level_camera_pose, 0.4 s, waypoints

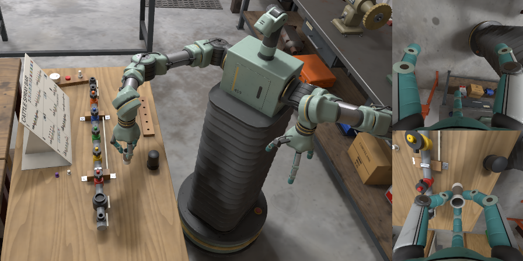R -118 1093 959, 0 100 0, 99 0 -15, 22, tips 0 -19 146, 16 9 147, -17 10 146. L 438 940 843, 0 100 0, -79 0 61, 142, tips 0 82 147, 71 -41 147, -71 -41 147. Base. Camera 2154, 9 70 71, 99 -13 0
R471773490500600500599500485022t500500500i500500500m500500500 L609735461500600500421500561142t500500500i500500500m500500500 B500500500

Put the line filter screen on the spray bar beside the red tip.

R471773490500600500599500485007t500508496i489493494m511494495 L610735461500600500421500561142 B518487514
